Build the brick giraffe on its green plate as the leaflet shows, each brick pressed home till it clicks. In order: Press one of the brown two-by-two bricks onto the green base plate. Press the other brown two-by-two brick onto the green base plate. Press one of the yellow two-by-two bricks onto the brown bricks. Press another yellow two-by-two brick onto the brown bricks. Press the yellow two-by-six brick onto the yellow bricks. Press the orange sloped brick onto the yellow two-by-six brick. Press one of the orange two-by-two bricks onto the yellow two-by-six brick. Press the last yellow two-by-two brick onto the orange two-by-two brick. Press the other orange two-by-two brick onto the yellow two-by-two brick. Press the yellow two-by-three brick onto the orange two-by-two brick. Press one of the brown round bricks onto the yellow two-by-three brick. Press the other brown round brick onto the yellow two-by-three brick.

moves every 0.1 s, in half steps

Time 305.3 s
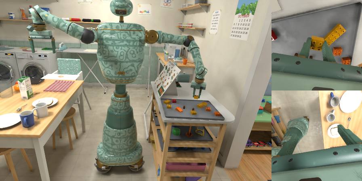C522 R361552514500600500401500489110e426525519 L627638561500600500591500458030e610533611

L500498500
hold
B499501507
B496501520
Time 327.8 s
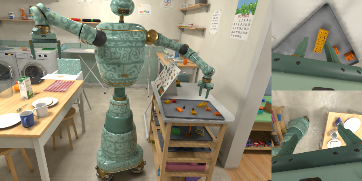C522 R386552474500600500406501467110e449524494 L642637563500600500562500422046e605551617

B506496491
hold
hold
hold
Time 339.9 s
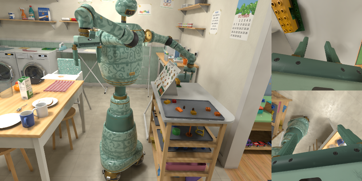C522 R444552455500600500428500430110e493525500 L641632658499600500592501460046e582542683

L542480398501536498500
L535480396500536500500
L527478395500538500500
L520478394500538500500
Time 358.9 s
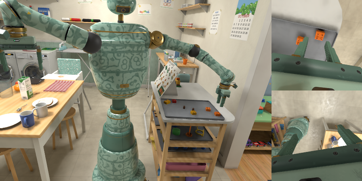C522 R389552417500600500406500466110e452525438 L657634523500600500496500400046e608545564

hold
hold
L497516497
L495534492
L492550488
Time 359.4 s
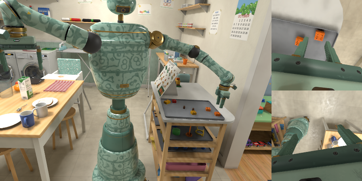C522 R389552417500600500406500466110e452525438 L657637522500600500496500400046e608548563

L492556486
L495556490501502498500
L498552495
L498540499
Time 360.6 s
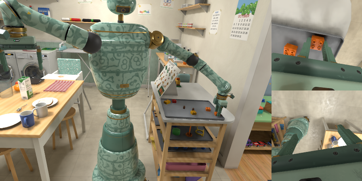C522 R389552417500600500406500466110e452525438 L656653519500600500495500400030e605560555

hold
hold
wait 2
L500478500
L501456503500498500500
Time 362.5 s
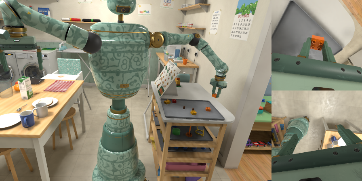C522 R389552417500600500406500466110e452525438 L657627545500600500548500412030e608526573

B498501507
B495503520
B491506535
B487508548
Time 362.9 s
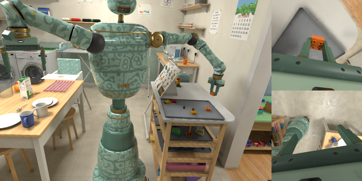C522 R396552415501600500408501461110e458524439 L657627556501600500552500415030e606526582

B483509559
B481510569
B479511575
B478512577
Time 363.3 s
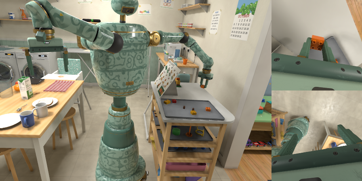C522 R422552411500600500417500444110e478525446 L651627600501600500567500426030e596526616

B479512576
B480511573
B482510566
B484509557
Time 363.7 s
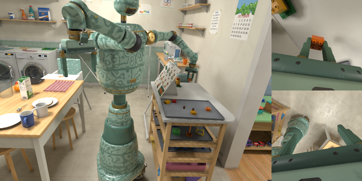C522 R447552413500600500429500430110e498525459 L638627640501600500580499440030e579526649

B488507545
B492505531
B496503516
hold
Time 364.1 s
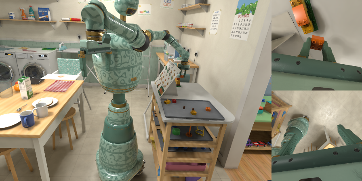C522 R463552416500600500438500422110e506525466 L625627664501600500586499450030e568526663

hold
hold
hold
hold
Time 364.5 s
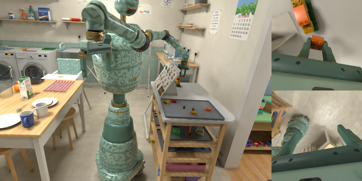C522 R463552416500600500438500422110e506525466 L625627664501600500586499450030e568526663

hold
hold
L493498506500486500500
L488496515500472500500
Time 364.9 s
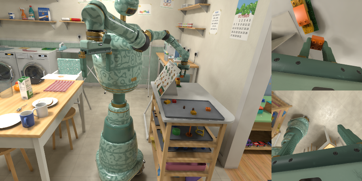C522 R463552416500600500438500422110e506525466 L625627665500600500588500453030e568526663

L486496520500464500500
L487498518500464500500
L485502518500468500500
L485506516497470501500
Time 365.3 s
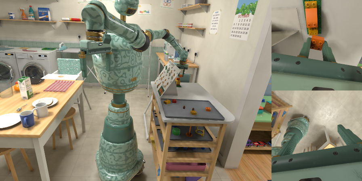C522 R463552416500600500438500422110e506525466 L622627669500600500597500476030e568524663

L485510516497468501500
L488514515500466500500
L492514510502474501500
L497514503500484500500
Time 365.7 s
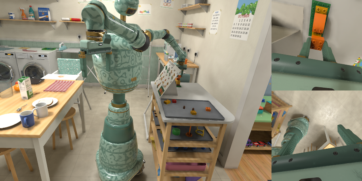C522 R463552416500600500438500422110e506525466 L620630671500600499600500498030e568525663

L500508500
L500502500500498500500
hold
hold
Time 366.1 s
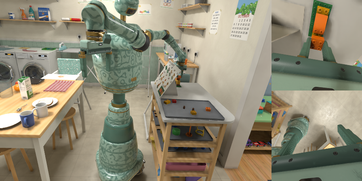C522 R463552416500600500438500422110e506525466 L620631671500600499600500501030e568526663

L497504501
L497510501
L497514501
L499516502
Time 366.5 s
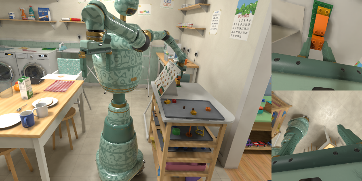C522 R463552416500600500438500422110e506525466 L619633672500600499600500501030e568527663

L499516502
L499514502
L499510502
L498510499
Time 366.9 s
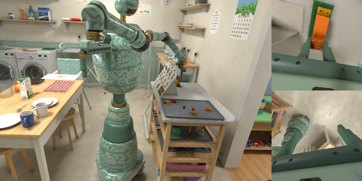C522 R463552416500600500438500422110e506525466 L619636672500600499600500501030e568530663

L498510499
L500508500
L500508500
L500510500
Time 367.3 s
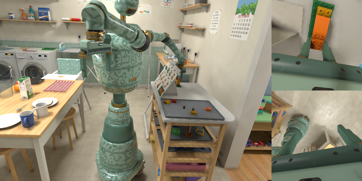C522 R463552416500600500438500422110e506525466 L619638672500600499600500501030e568532663

L500512500
L500516500
L500518500
L500516500
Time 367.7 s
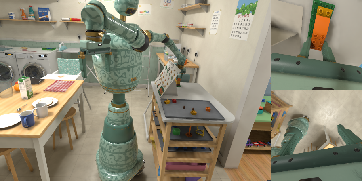C522 R463552415500600500438501422110e506525466 L619638672500600499600500501030e568533663

L500510500
L498502499
L498500499
hold
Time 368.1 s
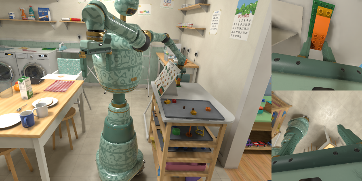C522 R463552416500600500438500422110e506525466 L619638672500600499600501501030e568533663

hold
L500500500500500500527
hold
hold
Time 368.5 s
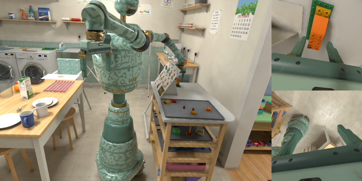C522 R463552416500600500438500422110e506525466 L619639672499600499600501501057e568533663

hold
L497496501
L498478499
L502458494500500500488
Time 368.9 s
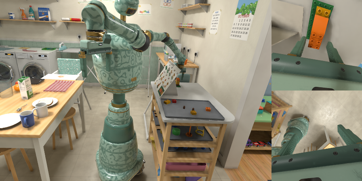C522 R463552416500600500438500422110e506525466 L619637672500600499600500501057e568531663

L511456476
L523466451500498500500
L533486423
L543500403500496500500
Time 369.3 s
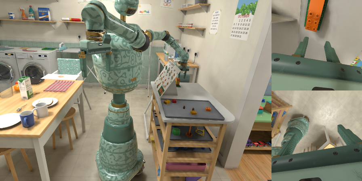C522 R463552416500600500438500422110e506525466 L624630660499600499600501502045e569528663

L544504395
L542500394501496498500
L538496393
L537492390500496500500
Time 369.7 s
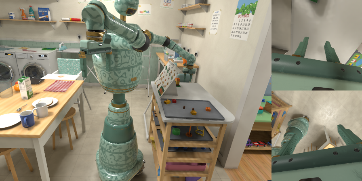C522 R463552416500600500438500422110e506525466 L632630640500600499600500504045e571540659

L535490389
L533490389500498500500
L529490389501498498500
L524488390501496498500
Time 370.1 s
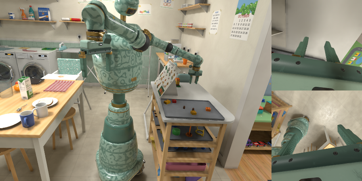C522 R463552416500600500438500422110e506525466 L640627614500600500600500506045e577552649

L521488388
L519488386500498500500
L516490384500498500500
L511490385500498500500
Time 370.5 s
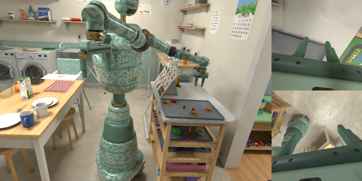C522 R463552416500600500438500422110e506525466 L643625590500600500600500508045e583559633

L507490385
L503492384500498500500
L497496383500496500500
L490498383
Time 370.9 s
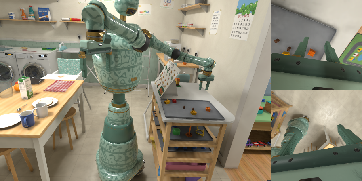C522 R463552416500600500438500422110e506525466 L643623566499600500600501510045e587561614

L481502384499498497500
L474506388499498497500
L463514392
L454518395500498500500
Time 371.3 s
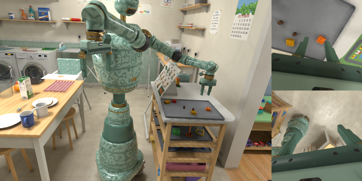C522 R463552416500600500438500422110e506525466 L637625543500600500599500511045e587563597

L444528404500496500500
L437534412
L429544428500498500500
L426548442e479526475
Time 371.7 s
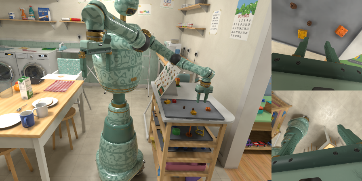C522 R463552415500600500438500422110e506525466 L625631527500600500599500513045e582567585

L432546460500498500500
L444540473
L459534485498498499500
L471526491498498499500
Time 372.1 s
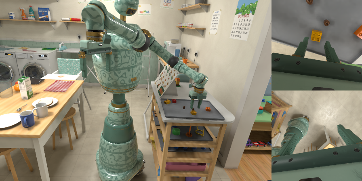C522 R463552416500600500438500422110e506525466 L613640520500600500599500514045e579572583

L485512499500498500500
hold
L500498500
L500500500
L500502500
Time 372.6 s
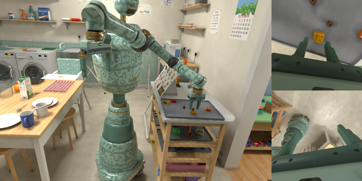C522 R463552416500600500438500422110e506525466 L611642520500600500599500515045e578573583

L505512504
L508524507500498500500
L506534507
L501536503
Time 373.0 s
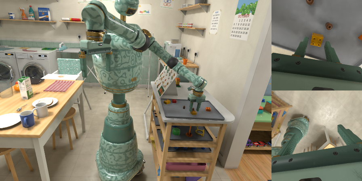C522 R463552416500600500438500422110e506525466 L613647521500600500599500516045e577574582

L497528501
L497518501
hold
L500502500
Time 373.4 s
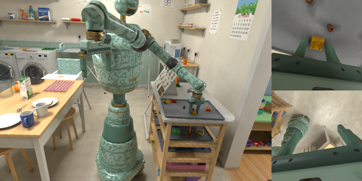C522 R463552416500600500438500422110e506525466 L613651521500600500599500516045e575575580

hold
L499500502500500500460
L499500502500500500460
L499500502500500500460
L500498500500500500490
L500498500500500500490
L500498500500500500490
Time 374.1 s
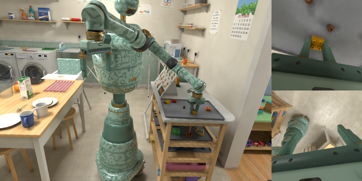C522 R463552416500600500438500422110e506525466 L613651521500600500599500516030e575575580

hold
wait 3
L500478500
L502456501
L520434510
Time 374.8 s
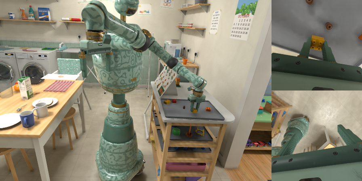C522 R463552416500600500438500422110e506525466 L613645521500600500599500516030e577574582

L542426520500502500500
L564428535
L575438550
L578446566500502500500
